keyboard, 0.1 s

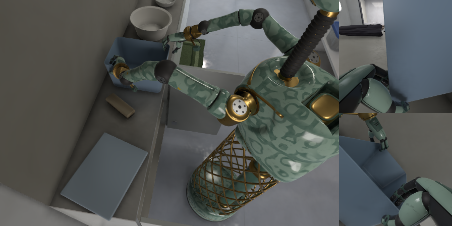R 34 692 824, -26 96 10, -95 -27 18, 29, tips 13 19 104, 18 60 105, 3 60 105. L -222 703 706, -68 66 32, -18 28 -94, 28, tips 12 -19 105, 18 -60 105, 3 -59 105. Camera 1198, 4 83 56, 100 -5 0

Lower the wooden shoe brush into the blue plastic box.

R> d1 r12 L> d1 r13 z2 thumb 0 2 0 index 0 -1 0 middle 0 -2 0
